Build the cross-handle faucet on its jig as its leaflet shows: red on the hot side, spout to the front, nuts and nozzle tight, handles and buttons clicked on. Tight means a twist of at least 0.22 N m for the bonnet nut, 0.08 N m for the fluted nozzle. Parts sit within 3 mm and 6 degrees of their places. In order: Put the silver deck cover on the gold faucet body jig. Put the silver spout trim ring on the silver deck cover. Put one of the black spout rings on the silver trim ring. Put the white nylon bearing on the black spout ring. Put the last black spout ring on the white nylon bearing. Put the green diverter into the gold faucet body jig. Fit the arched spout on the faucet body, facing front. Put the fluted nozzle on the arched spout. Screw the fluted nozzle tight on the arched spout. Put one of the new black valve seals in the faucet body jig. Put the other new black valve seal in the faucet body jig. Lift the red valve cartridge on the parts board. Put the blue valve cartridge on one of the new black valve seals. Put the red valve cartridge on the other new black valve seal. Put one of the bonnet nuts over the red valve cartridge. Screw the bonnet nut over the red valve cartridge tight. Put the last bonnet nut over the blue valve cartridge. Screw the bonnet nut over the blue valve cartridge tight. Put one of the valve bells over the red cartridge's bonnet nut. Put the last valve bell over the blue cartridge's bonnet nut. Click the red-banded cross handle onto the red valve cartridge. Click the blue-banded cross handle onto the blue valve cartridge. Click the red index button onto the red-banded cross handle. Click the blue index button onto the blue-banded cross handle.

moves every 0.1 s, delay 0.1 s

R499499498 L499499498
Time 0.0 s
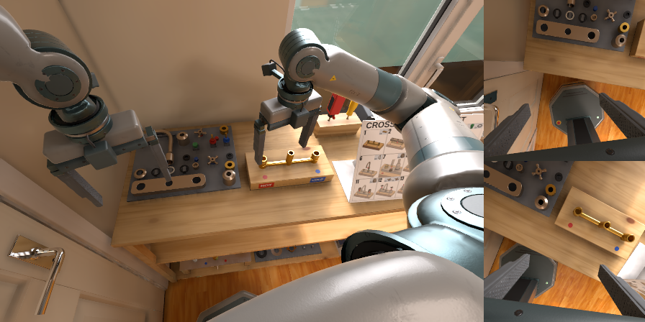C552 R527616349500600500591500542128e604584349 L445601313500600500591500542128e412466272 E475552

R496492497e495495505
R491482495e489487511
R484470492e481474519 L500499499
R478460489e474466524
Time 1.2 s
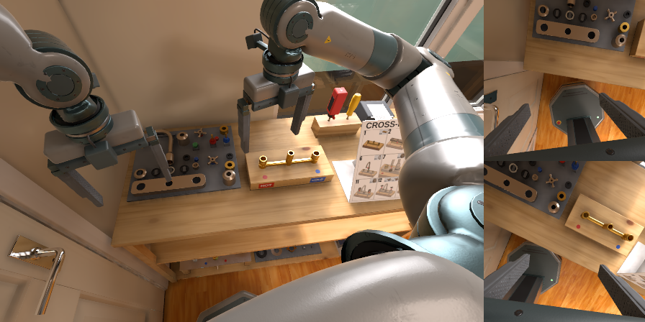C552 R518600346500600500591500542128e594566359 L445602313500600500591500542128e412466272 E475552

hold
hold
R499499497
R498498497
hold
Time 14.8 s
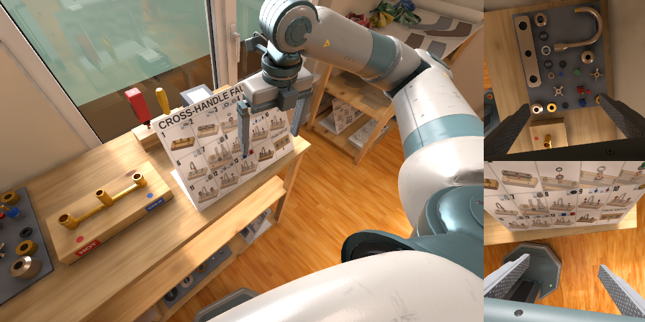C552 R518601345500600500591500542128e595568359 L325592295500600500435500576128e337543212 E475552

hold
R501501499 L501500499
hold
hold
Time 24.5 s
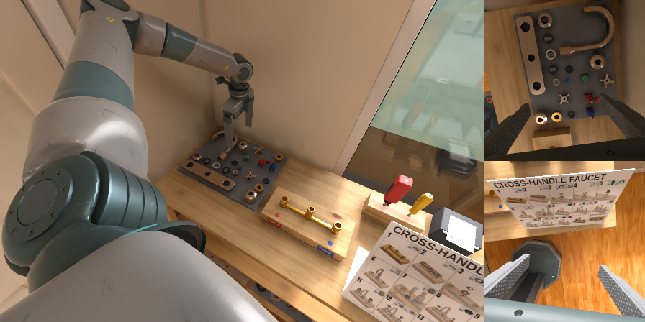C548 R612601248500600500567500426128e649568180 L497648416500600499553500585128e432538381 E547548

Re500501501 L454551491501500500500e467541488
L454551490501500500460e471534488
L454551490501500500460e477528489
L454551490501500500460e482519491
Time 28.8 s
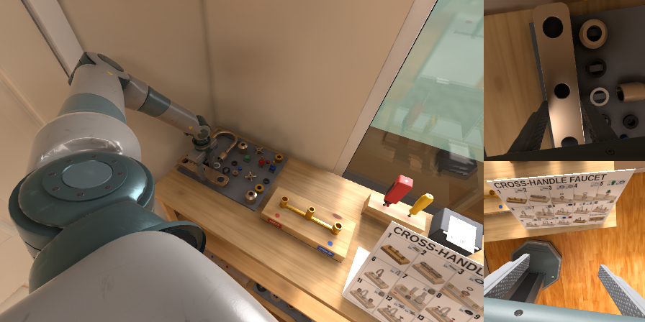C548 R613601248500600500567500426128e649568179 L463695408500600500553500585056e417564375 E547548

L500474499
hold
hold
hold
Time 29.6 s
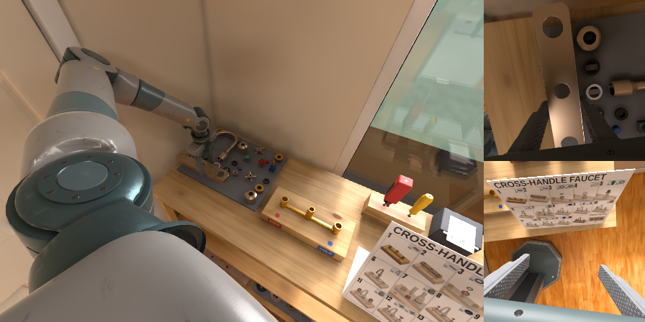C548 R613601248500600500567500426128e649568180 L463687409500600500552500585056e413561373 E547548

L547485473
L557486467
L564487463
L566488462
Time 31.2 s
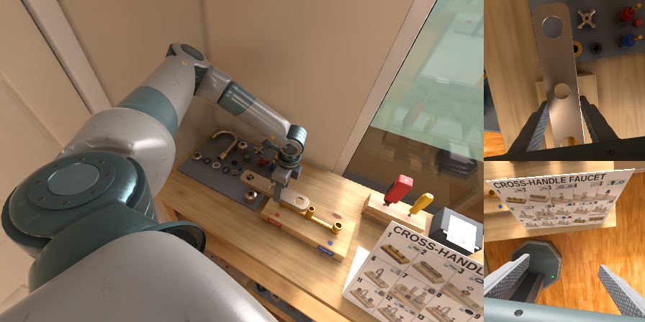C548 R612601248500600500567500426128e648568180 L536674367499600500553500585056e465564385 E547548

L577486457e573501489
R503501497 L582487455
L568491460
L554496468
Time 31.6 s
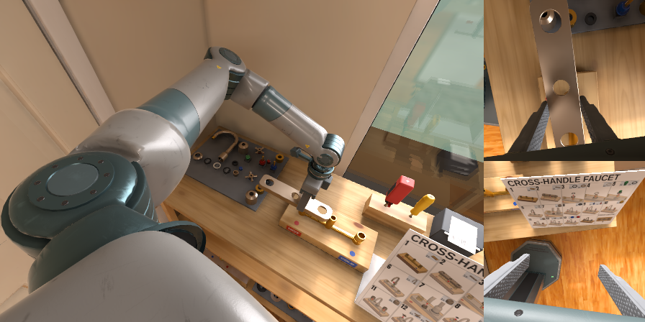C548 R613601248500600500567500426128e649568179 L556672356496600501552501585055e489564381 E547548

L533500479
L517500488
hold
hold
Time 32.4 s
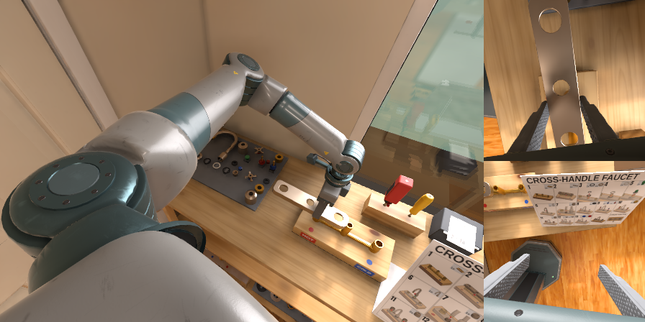C548 R612601248500600500567500426128e649568179 L567672350498600501552500585056e499566378 E547548

L493488503
L493478503
L494478503
hold
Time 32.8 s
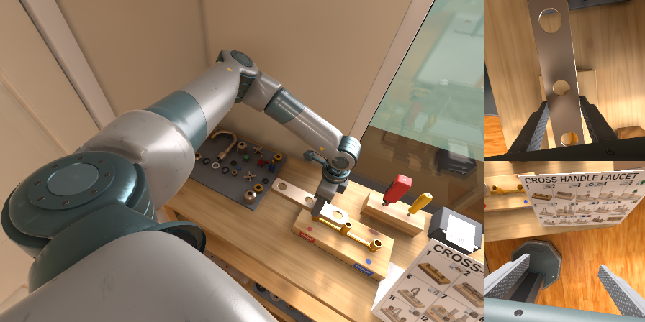C548 R612601248500600500567500426128e648568180 L565668351500600500553500585056e494565380 E547548

hold
hold
hold
hold
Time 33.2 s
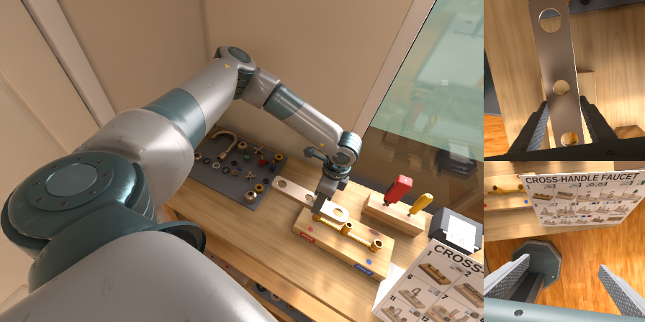C548 R612601248500600500567500426128e648568180 L565666351500600500553500585056e493563381 E547548

hold
hold
L497499500
L497499500
hold
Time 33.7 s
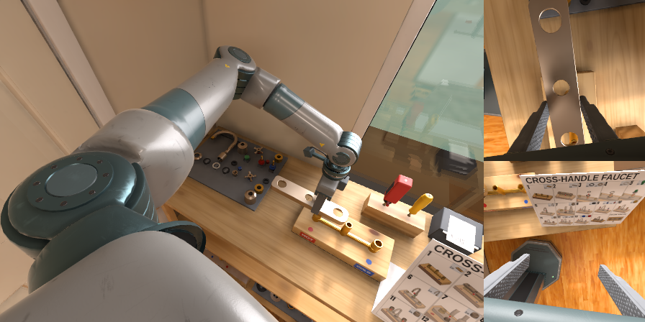C548 R612601248500600500567500426128e648568180 L565666351500600500553500585056e493563381 E547548

hold
hold
L513500491
L529502483501501500500
L547503473501502500500e553509479
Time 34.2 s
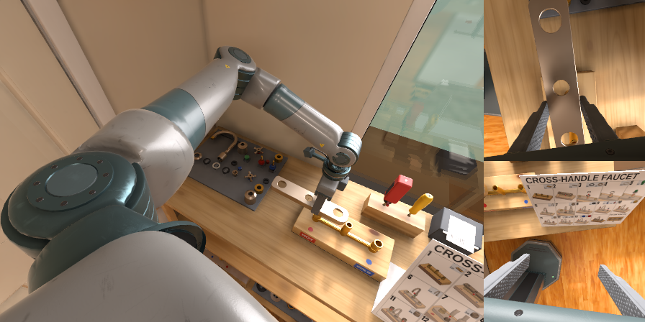C548 R612601248500600500567500426128e648568180 L566667350500600500553500585056e494563381 E547548

L558504468e561510473
L565505464501502500500e565511467
L565506463501502500500e564512463
L556509468e555513464
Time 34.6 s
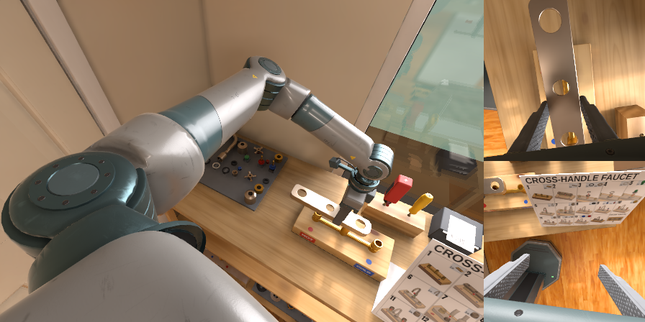C548 R612601248500600500567500426128e648568180 L584669340499600500554500584056e510566373 E547548

L542511475500502499500e543515469
L525509485e527512479
L512505493500501499500
hold
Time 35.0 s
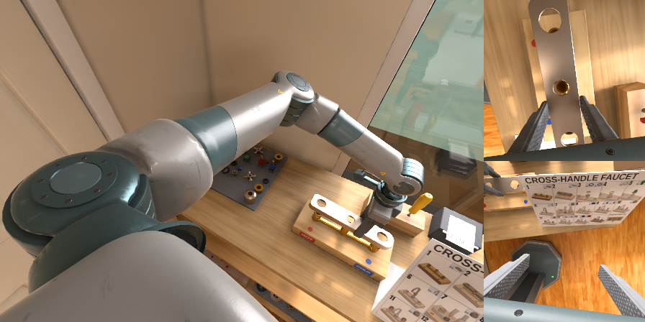C548 R612601248500600500567500426128e648568180 L597672333499600500556500583056e524570364 E547548

hold
hold
hold
L499499499
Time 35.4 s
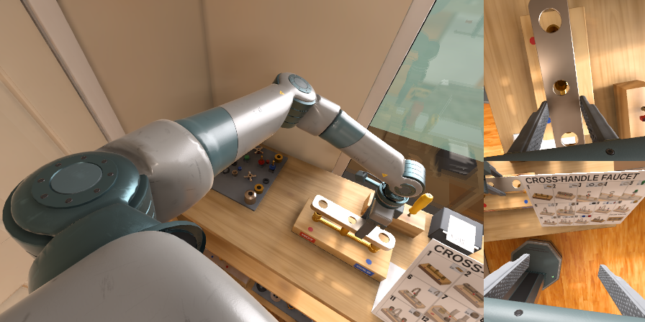C548 R612601248500600500567500426128e648568180 L598673332500600500556500583056e526571363 E547548

L499501498
L499508498
L498516499
L498520500
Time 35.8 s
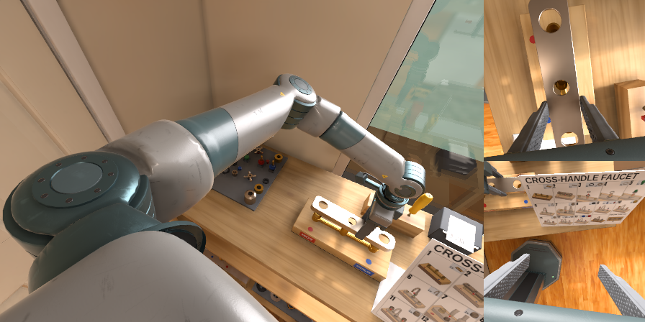C548 R612601248500600500567500426128e648568180 L598674332500600500556500583056e526571362 E547548

L498519500
L498512500
hold
hold
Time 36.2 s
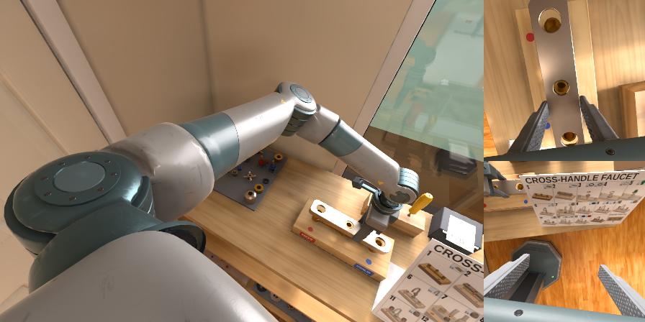C548 R612601248500600500567500426128e648568180 L598680332500600500556500583056e526575361 E547548

hold
hold
L499509500
L499519500
L499527500
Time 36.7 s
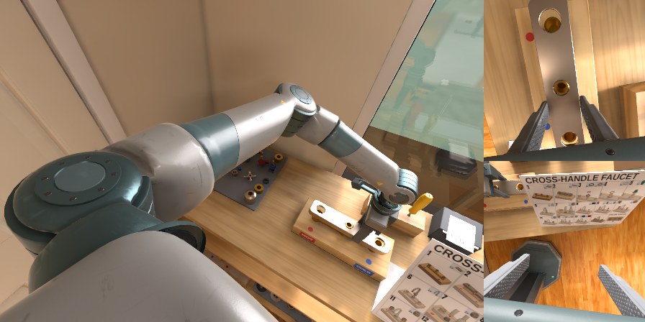C548 R612601248500600500567500426128e648568180 L598681332500600500556500583056e527576361 E547548

L499526500
L498520499
L499512500
hold
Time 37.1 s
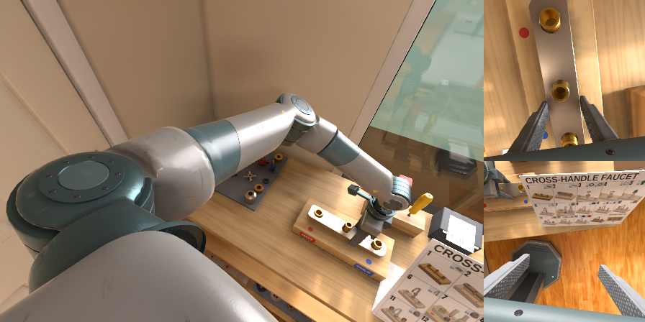C548 R612601248500600500567500426128e648568180 L598689332500600500556500583055e527582358 E547548

hold
hold
hold
L498501500
L498500500
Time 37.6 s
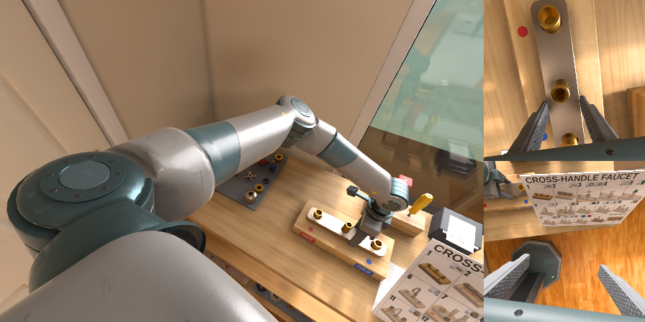C548 R612601248500600500567500426128e648568180 L599690332500600500556500583056e527582358 E547548

L498499499
hold
hold
hold
L497499500
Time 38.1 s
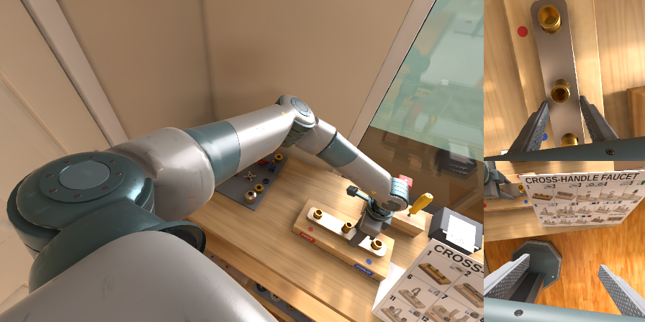C548 R612601248500600500567500426128e648568180 L598690332500600500556500583056e527582358 E547548

L495498501
L493498503
L490498505
L485498508
L478498512
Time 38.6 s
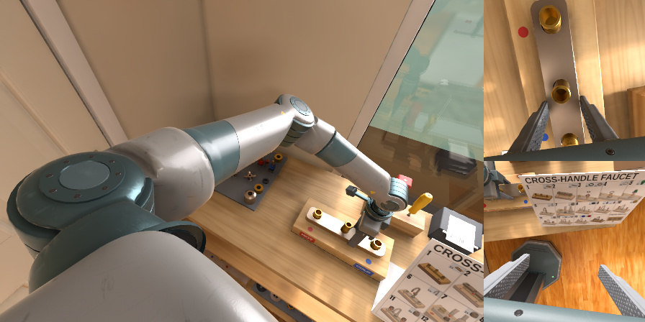C548 R612601248500600500567500426128e648568180 L597690332501600500556500583056e526582359 E547548

L472498516501499501500
L467499518
L468499518501498502500
L470499517
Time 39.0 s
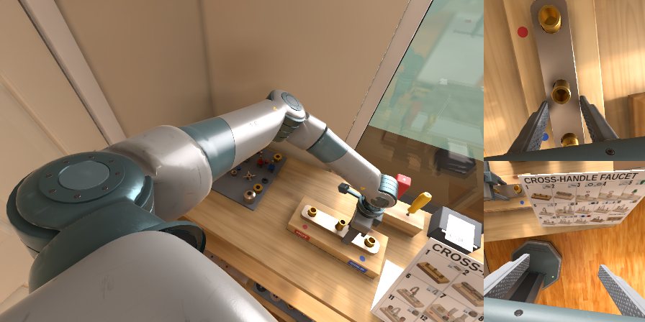C548 R611601248500600500567500426128e647568181 L593690335501600500556499583056e520581363 E547548

L471499517
L471499517501498502500
L471499517e482495512
L470499517e482493512
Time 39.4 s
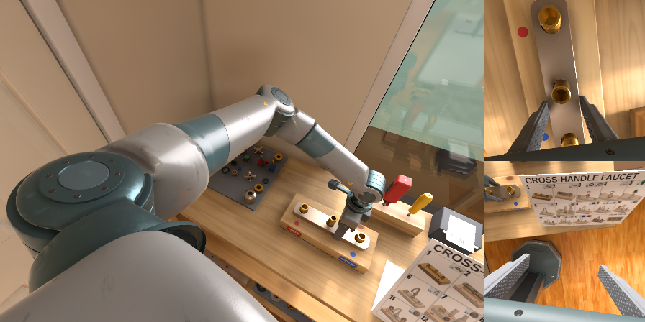C548 R612601248500600500567500426128e647568180 L585690339501600500556500583056e515581367 E547548

L469499517
L469499517501498502500
L470499517
L470499517
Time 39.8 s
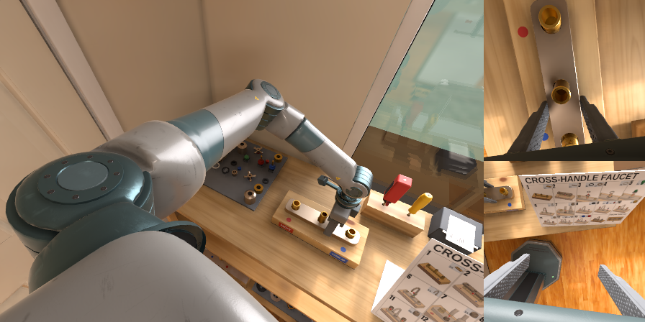C548 R612601248500600500567500426128e647568180 L579690343501600499555500584056e509579371 E547548

L471499517
L472499516
L478499513
hold
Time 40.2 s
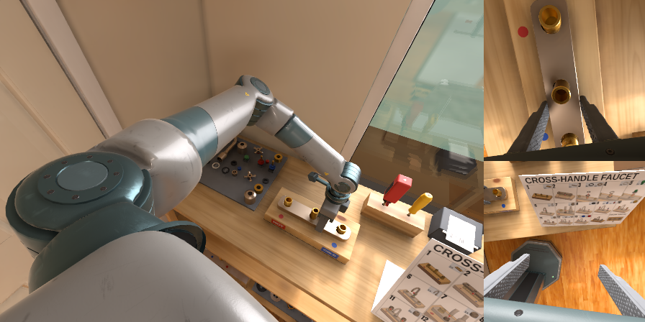C548 R612601248500600500567500426128e647568180 L573690346501600499554500584056e503578374 E547548

hold
L491499505
hold
hold
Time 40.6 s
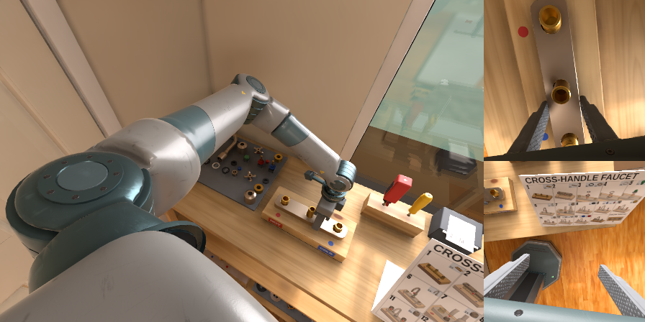C548 R612601248500600500567500426128e648568180 L570690347501600499554500584056e501578375 E547548

L495499503
L499499501501500502500
L499500500
hold
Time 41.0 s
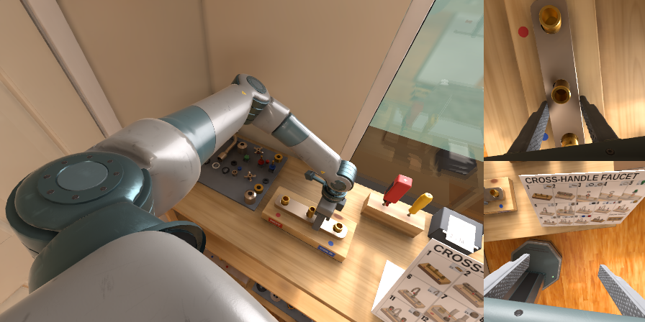C548 R612601248500600500567500426128e648568180 L570690347501600500554500584056e502578375 E547548

hold
hold
L499500501501500501514
L499500501501500501509
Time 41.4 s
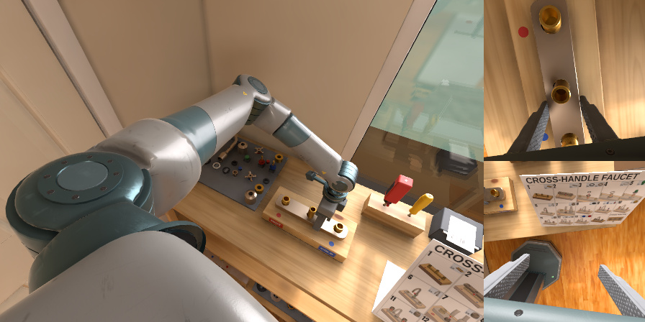C548 R612601248500600500567500426128e648568180 L571690347501600500554500584056e503578374 E547548

hold
hold
L499499499500500500500
hold
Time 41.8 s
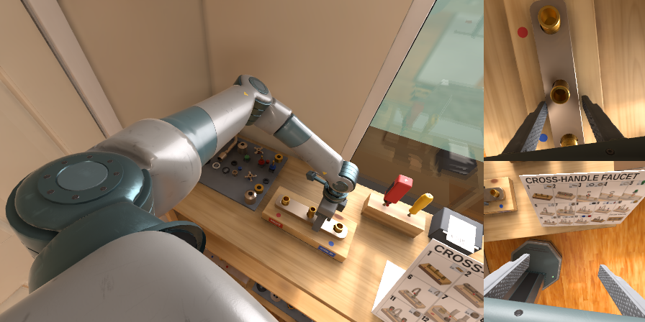C548 R612601248500600500567500426128e648568180 L571690347500600500554500584065e503578374 E547548

hold
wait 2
R508504505497506500460e501496504
R518508511495513500460e502490506
R527512517492519499460e504483510
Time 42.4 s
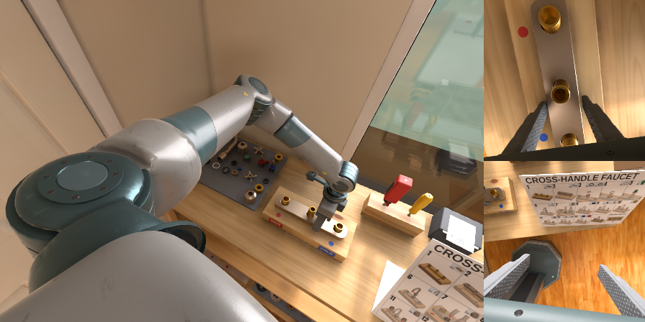C548 R612601248500600500567500426113e648568180 L571690347500600500554500584065e503578374 E547548

R531514519491523499462e504478513
R533515520490524499500e504474517
R533515521490525499500e504472519
R534515520490525499500e503471522
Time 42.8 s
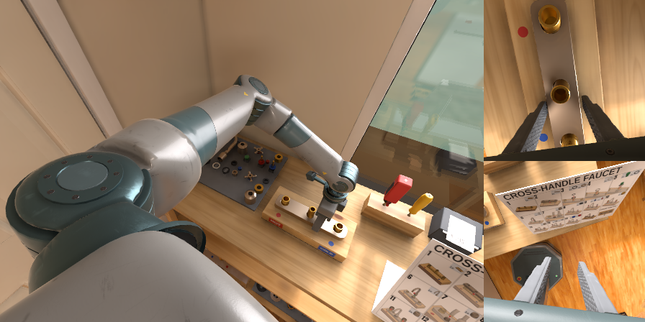C548 R622606254498599490549492413050e649561184 L571690347500600500554500584065e503578374 E547548

R534515521490525498500e502472526
R534514521490524498500e501472529
R534515521490524498500e499473533 Le503500498
R533515521490524498500e498475535
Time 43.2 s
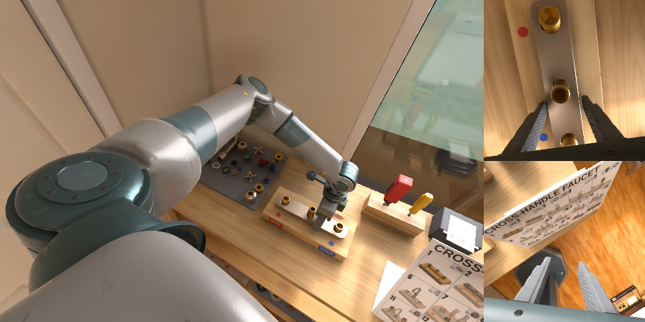C548 R631610260495598480527482405050e650552191 L571689347500600500554500584065e503578374 E547548

R533514521491525498500e496481538
R533514522491525498500e496491541
R533514522491525498500e494496545
R533514522490524498500e492497548
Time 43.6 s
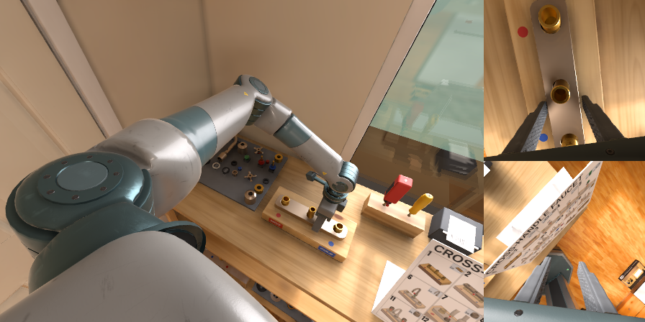C548 R643615267489595470498470405050e649546202 L571690347500600500554500584065e503578374 E547548

R532515522490524498500e489501551
R532515522490524498500
R532515523491524498500
R530516522491524499500
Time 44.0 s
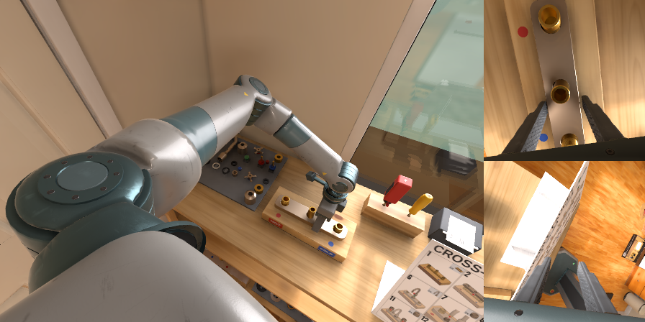C548 R654620274481591463473459413050e647545216 L571690347500600500554500584065e503578374 E547548

R527518519491523499500
R518523511493518499500
R507528501495512499500
R500524496497507499500
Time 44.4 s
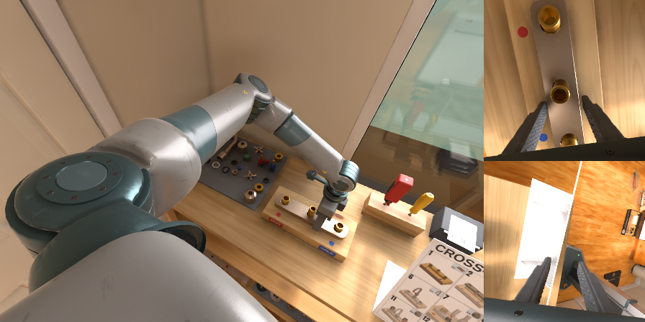C548 R663624280472588461454452425050e641551233 L571689347500600500554500584065e503577374 E547548

R498516494
hold
R498502498500500499500
hold
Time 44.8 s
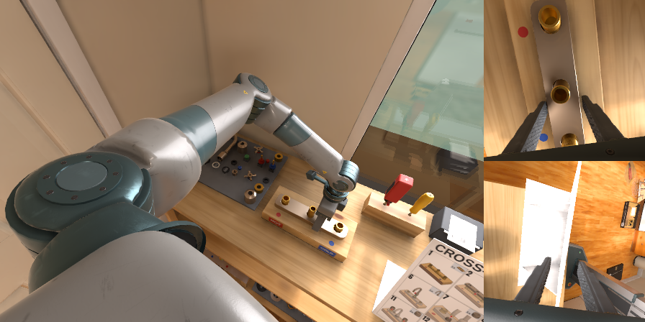C548 R664631279469586460448450431050e640555234 L571689347500600500554500584065e503577374 E547548

hold
R495506496
R493513491
R490520488
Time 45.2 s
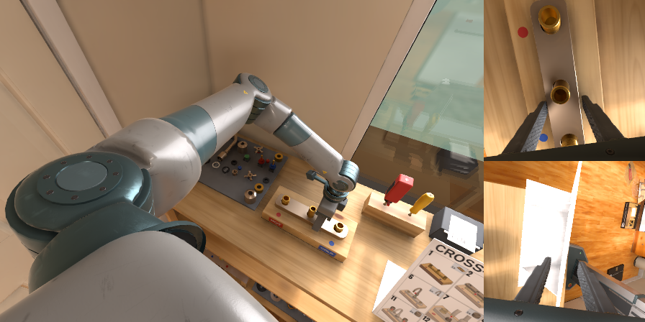C548 R664631279470587460448450431050e640555234 L571689347500600500554500584065e503577374 E547548

R490522486
R490522487
R491520488
R493513492
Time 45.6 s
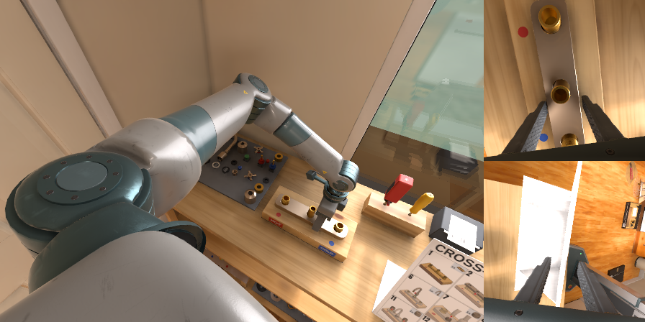C548 R661638276470587460448450431050e642558229 L571689347500600500554500584065e503577374 E547548

hold
hold
R498500499500500500460
R498499499500500500460
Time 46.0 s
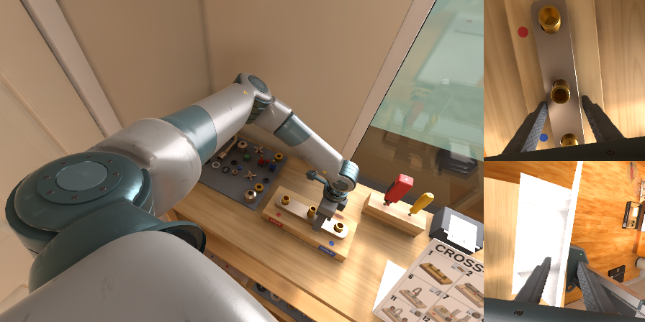C548 R660642274470587460448450431050e643560227 L571689347500600500554500584065e503577374 E547548

R498499499500500500462
hold
hold
hold
hold
